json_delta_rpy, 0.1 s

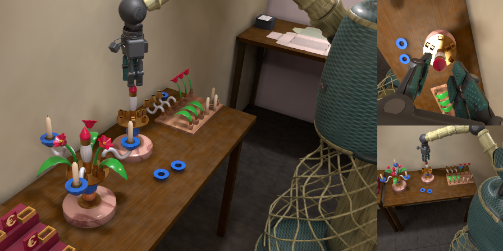R 868 32 294, -1 0 -100, 43 -90 0, 40. Base. Camera 726 1263 885, -4 -85 -53, -100 0 8

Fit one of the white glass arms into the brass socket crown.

{"arm": {"position": {"x": -3.5, "y": -12.3, "z": 10.4}, "rotation": {"roll": 0.0, "pitch": 0.0, "yaw": -2.7}}}
